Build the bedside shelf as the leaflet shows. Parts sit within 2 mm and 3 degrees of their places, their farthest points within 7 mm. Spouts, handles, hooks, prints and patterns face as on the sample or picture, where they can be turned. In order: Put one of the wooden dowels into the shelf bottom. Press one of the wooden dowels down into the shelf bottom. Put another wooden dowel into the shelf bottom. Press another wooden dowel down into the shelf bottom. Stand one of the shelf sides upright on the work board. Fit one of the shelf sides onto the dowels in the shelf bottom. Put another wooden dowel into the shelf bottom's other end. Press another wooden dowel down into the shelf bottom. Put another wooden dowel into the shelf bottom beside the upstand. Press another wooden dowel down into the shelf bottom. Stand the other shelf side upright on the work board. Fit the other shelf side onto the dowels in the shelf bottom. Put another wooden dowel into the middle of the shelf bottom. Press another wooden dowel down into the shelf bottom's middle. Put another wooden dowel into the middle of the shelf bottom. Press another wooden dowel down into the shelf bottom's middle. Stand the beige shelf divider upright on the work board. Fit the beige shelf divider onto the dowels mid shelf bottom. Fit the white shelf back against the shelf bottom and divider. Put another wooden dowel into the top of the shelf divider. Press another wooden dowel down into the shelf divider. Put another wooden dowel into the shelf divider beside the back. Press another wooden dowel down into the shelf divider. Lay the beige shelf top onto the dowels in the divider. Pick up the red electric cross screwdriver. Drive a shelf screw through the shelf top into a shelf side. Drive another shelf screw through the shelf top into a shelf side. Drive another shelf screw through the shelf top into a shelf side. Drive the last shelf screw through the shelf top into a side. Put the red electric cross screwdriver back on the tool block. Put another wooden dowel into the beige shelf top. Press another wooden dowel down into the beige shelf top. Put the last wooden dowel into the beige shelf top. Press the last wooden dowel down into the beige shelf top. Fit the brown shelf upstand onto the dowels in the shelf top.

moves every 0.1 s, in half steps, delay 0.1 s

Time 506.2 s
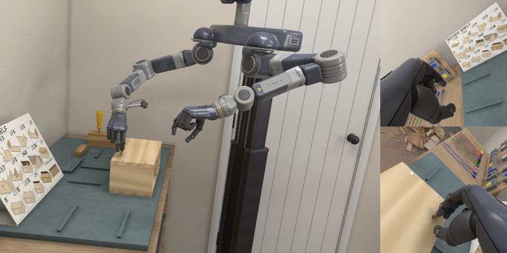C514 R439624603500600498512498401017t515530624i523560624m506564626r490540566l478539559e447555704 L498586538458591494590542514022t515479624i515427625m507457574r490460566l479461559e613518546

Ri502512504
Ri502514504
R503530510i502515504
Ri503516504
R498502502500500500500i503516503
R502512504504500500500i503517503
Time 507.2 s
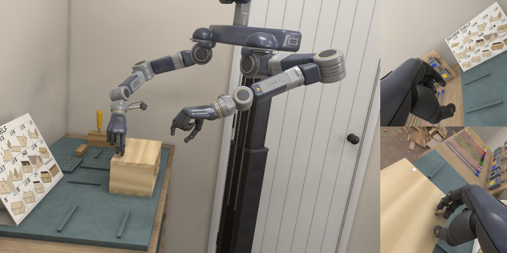C514 R439626604501600500513500401024t515530624i526574627m506564626r490540566l478539559e447556704 L497586538458591494590542514022t515479624i515427625m507457574r490460566l479461559e613518546

R471472529500514502500i498492498e494476521
R449482543500522500500i499495499e499480534
R434490554500530500500i500499500e504488541
R426496561500534500500e506492541
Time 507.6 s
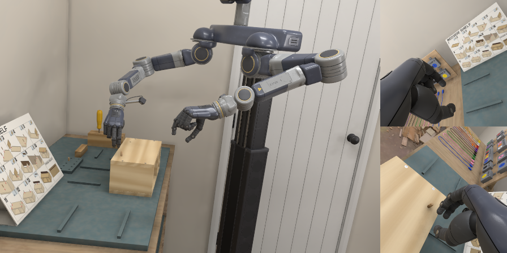C514 R433621610500600500502500400019t515530624i523564625m506564626r490540566l478539559e446551709 L498586538458591494590542514022t515479624i515427625m507457574r490460566l479461559e613518546

R423498563500536500500e506492537
R421498564502536500500e507490533
R423498565502536500500e507494527
R423500565502538500500e506494523
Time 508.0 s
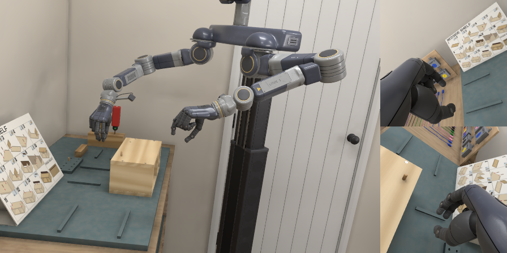C514 R415620623501600501476501403019t515530624i524564625m506564626r490540566l478539559e448549718 L498586538458591494590542514022t515479624i515427625m507457574r490460566l479461559e613518546

R423502565500536500500e504494519
R425510563500534500500e503498510
R428522559500534500500e504506502
R436542552502530500500e503520490
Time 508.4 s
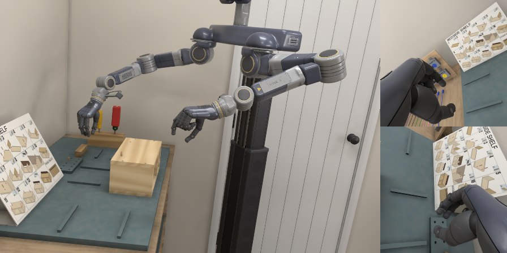C514 R398621636501600501450502413019t515530624i524564625m506564626r490540566l478539559e449548723 L498586538458591494590542514022t515479624i515427625m507457574r490460566l479461559e613518546

R443560549502528500500e504530482
R447572543500526500500e505538472
R450578541500524500500e506544462
R452580539502522502500e507546452
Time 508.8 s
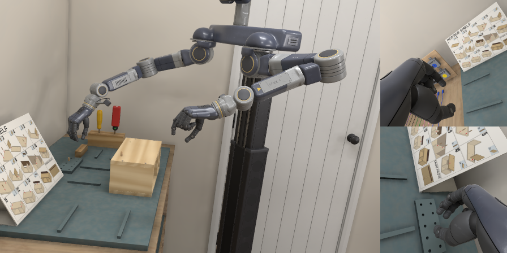C514 R385633647503600501433503426019t515530624i524564625m506564626r490540566l478539559e450554719 L498586538458591494590542514022t515479624i515427625m507457574r490460566l479461559e613518546

R456578538502520502500e508546442
R467566529500516502500e508540441
R478554522500512502500e506532442
R489534513
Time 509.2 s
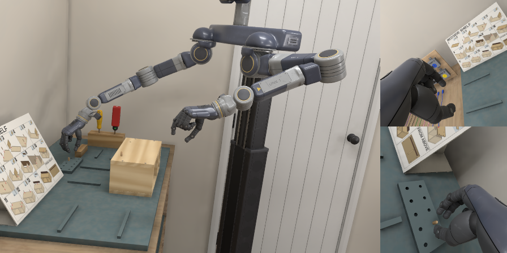C514 R375650654503600501422503437019t515530624i524564625m506564626r490540566l478539559e452564708 L498586539458591494590542514022t515479624i515427625m507457574r490460566l479461559e613518546

R497518506502502500500
R500506502
hold
hold
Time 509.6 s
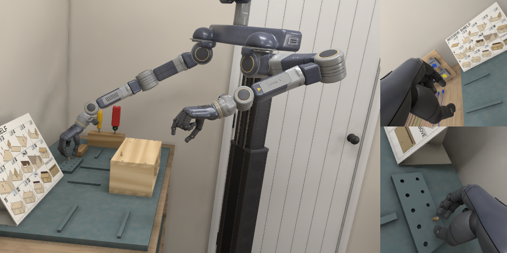C514 R373655656503600502420503439019t515530624i524564625m506564626r490540566l478539559e453566702 L498586538458591494590542514022t515479624i515427625m507457574r490460566l479461559e613518546

hold
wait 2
R504496500
hold
hold
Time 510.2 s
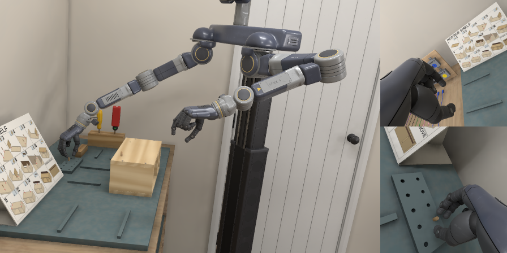C514 R373655656503600502421503439019t515530624i524564625m506564626r490540566l478539559e453566702 L498586538458591494590542514022t515479624i515427625m507457574r490460566l479461559e613518546

hold
R504508498498502502500t500505500i500495500m500494500
R504518496496502504500
R504518496496502504500i500494500m500494500
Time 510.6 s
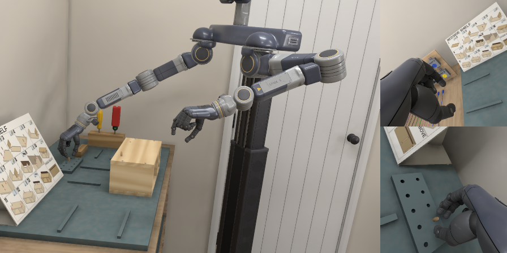C514 R373656655502600501420502440018t515530624i524563626m506563626r490540566l478539559e453567702 L498586538458591494590542514022t515479624i515427625m507457574r490460566l479461559e613518546

R502510498498502504500t500504500i500494500m500494500
Rt500504500i500494500m500494500
Rt500504500i500494500m500494500
Rt500504500i500495499m500495499
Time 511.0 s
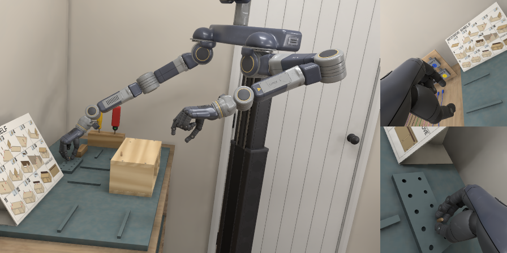C514 R373659655500600499419500441004t515536624i524556626m506555626r490540566l478539559e454569699 L498586538458591494590542514022t515479624i515427625m507457574r490460566l479461559e613518546

R504498502t500505500m500499499
Rt500502499i499498499m500498498
Rm500498499r500500499l500500499
Rr500500498
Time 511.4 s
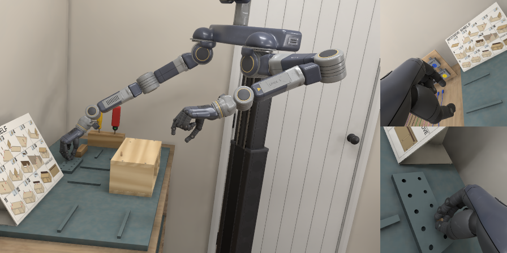C514 R373659655500600499419500441000t515539625i524552625m506553626r490540566l478539559e454569699 L498586538458591494590542514022t515479624i515427625m507457574r490460566l479461559e613518546

Rl501500498
hold
hold
R504496502
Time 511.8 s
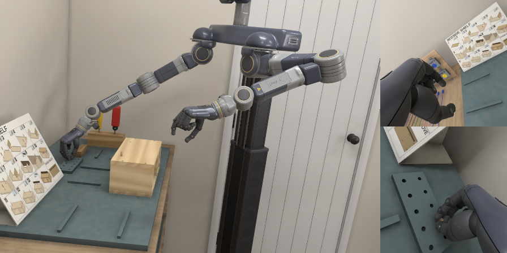C514 R373659655500600499419500441000t515538624i524552625m506552626r490540564l479539558e454569699 L498586538458591494590542514022t515479624i515427625m507457574r490460566l479461559e613518546

R504490502
R502482500r500500499
R502472500502498500500
R506460501
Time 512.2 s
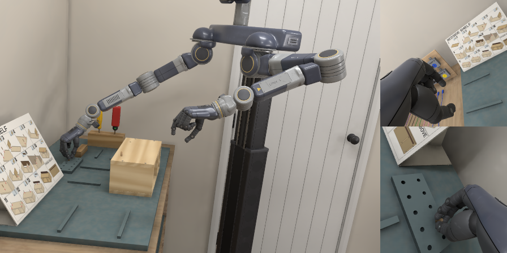C514 R373657654500600500420500441000t515538624i524552625m506552626r490540564l479539557e454568701 L498586538458591494590542514022t515479624i515427625m507457574r490460566l479461559e613518546

R512446501500498500500
R528434501498492500500
R544424500498488500500e494450578
R557416498500484500500e496442576
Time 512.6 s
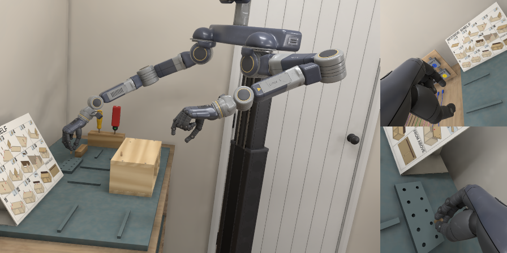C514 R377645654500600500422500437000t515538624i524552625m506552626r490540563l479539557e452562713 L498586538458591494590542514022t515479624i515427625m507457574r490460566l479461559e613518546

R567414497500482498500e505444571
R573418497500480498500e512454563
R575426495500478498500e514456556
R585448494500474498500e519472548
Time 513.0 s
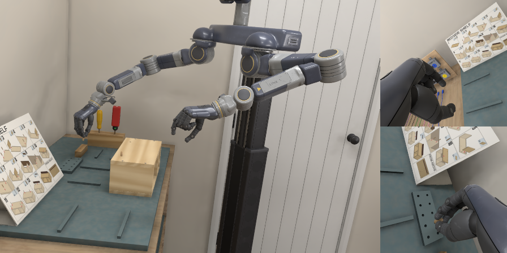C514 R391627654500600500431500427000t515538624i524552625m506552626r490540563l479539557e453550730 L498586539458591494590542514022t515479624i515427625m507457574r490460566l479461559e613518546

R595468493500472498500e524482545
R603486492498470500500e524490539
R607494493498468500500
R609498495500468498500
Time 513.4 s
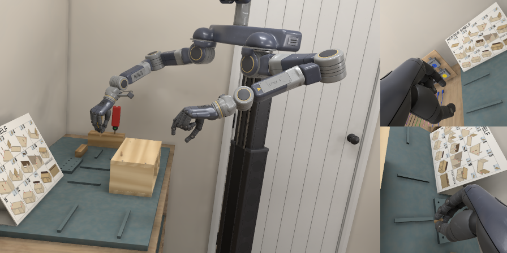C514 R412622653500600500448500414000t515538624i524552625m506552626r490540563l479539557e458545740 L498586538458591494590542514022t515479624i515427625m507457574r490460566l479461559e613518546

R609500495500468498500e522498524
R605500493500470500500e516494520
R597498494500472500500
R573498497500478498500
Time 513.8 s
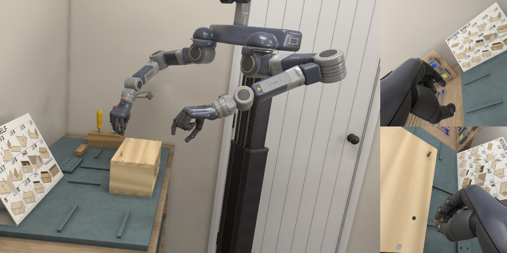C514 R435621652499600500470500405000t515538624i524552625m506552626r490540563l479539557e463545746 L498586539458591494590542514022t515479624i515427625m507457574r490460566l479461559e613518546

R546500499500486498500
R522500500
hold
hold
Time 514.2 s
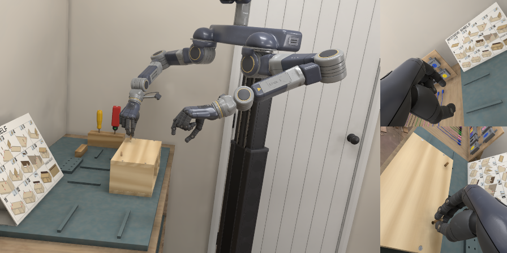C514 R443621651500600500478500402000t515538624i524552625m506552626r490540563l479539557e465544748 L498586538458591494590542514022t515479624i515427625m507457574r490460566l479461559e613518546

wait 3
R500500500
hold
hold
R502500502
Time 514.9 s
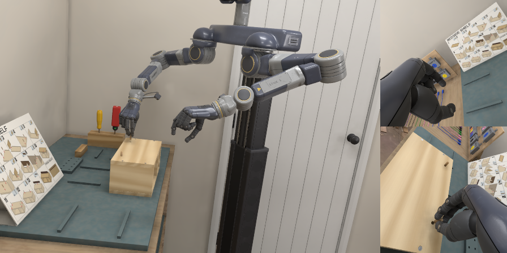C514 R443622651500600500478500403000t515538624i524552625m506552626r490540563l479539557e465545748 L498586538458591494590542514022t515479624i515427625m507457574r490460566l479461559e613518546

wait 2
R502502500504500498500
R500508498508500499500
R500512498508500499500
R500514500506500499500
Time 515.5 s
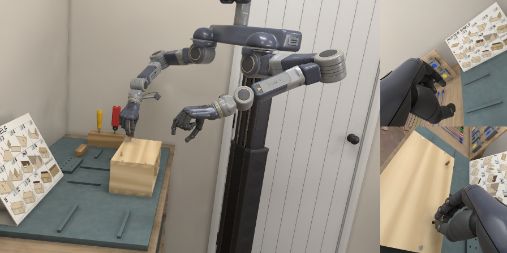C514 R443622651501600503478503403000t515538624i524552625m506552626r490540563l479539557e463544746 L498586539458591494590542514022t515479624i515427625m507457574r490460566l479461559e613518546

R502512500
R504508500
R502504502
hold
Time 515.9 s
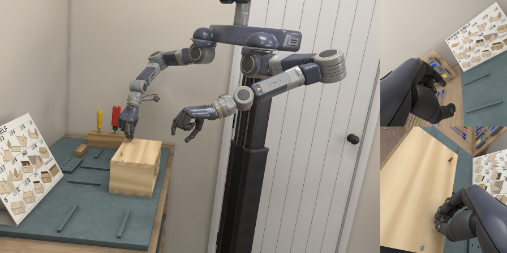C514 R443625651501600506478506403000t515538624i524552625m506552625r490540563l479539557e462546745 L498586538458591494590542514022t515479624i515427625m507457574r490460566l479461559e613518546

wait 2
Rt500501500i500499500m500500499
Rt500497500i500505500m500505500r500500501l500500501
Rt500493500i501510500m500511500r500500502l500500502
Rt500492500i501512500m500512500
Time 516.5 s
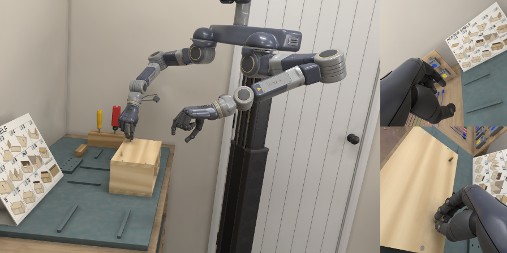C514 R443625651501600506478506403000t515538624i524553625m506553625r490540564l479539557e462546745 L498586538458591494590542514022t515479624i515427625m507457574r490460566l479461559e613518546

Ri500509500m500509500r500500502
Ri499504500m500504500
hold
hold
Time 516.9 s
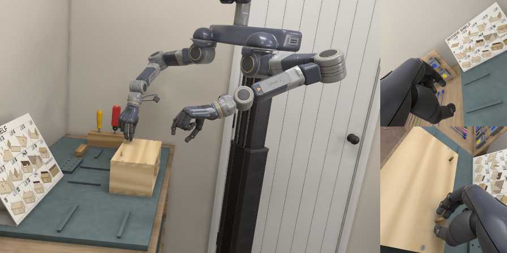C514 R443625651501600506478506403019t515530624i524565625m506565625r490540566l479539559e462546745 L498586538458591494590542514022t515479624i515427625m507457574r490460566l479461559e613518546

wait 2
R502496502
hold
R502490502
R502478502
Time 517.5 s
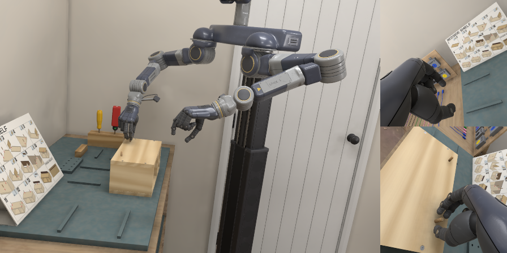C514 R443625651501600506478506403020t515530624i523565625m506565625r490540566l479539559e462545745 L498586538458591494590542514022t515479624i515427625m507457574r490460566l479461559e613518546

R501476508498500500500
R500480518494500501500
R498488522492500503500
R498496520492500501500e518494520
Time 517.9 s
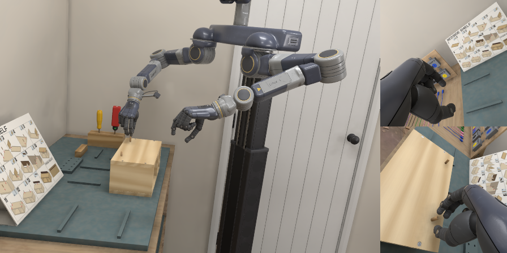C514 R442620653501600503478503403020t515530624i523565625m506565625r490540566l479539559e464543748 L498586538458591494590542514022t515479624i515427625m507457574r490460566l479461559e613518546

R499500514494500501500
hold
R502500502
hold
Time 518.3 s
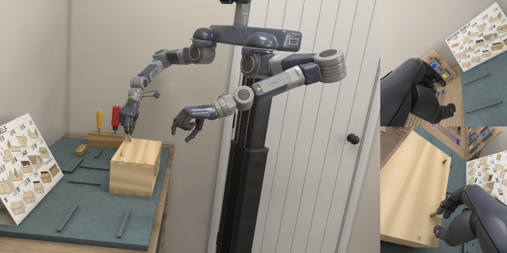C514 R442620655500600500478500403020t515530624i523565625m506565625r490540566l479539559e467543751 L498586539458591494590542514022t515479624i515427625m507457574r490460566l479461559e613518546

hold
R502504500
R502514500
R502524500
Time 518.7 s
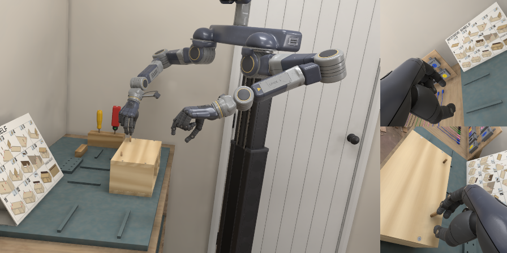C514 R442621655500600500478500403020t515530624i523565625m506565625r490540566l479539559e467543751 L498586538458591494590542514022t515479624i515427625m507457574r490460566l479461559e613518546

R502528500
R502528502
hold
R503520508i501505502
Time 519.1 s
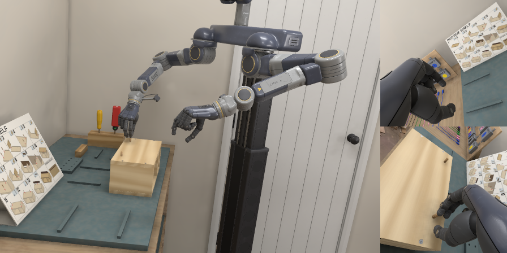C514 R442624654499600498477498403018t515530624i523560623m506565625r490540566l479539559e467546750 L498586538458591494590542514022t515479624i515427625m507457574r490460566l479461559e613518546

R503522508i502506503
Ri502507503
R503524510i502509503
Ri502510504
Ri502511504
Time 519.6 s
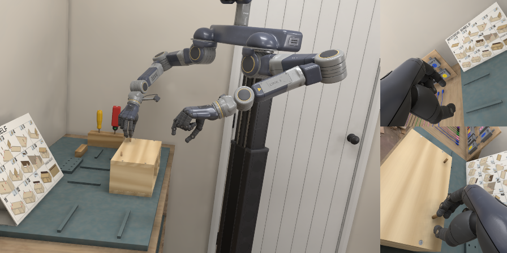C514 R442624653499600497477497403017t515530624i523559623m506565625r490540566l479539559e467546750 L498586538458591494590542514022t515479624i515427625m507457574r490460566l479461559e613518546

Ri502512504
Ri503513504
Ri503514504
Ri503515504
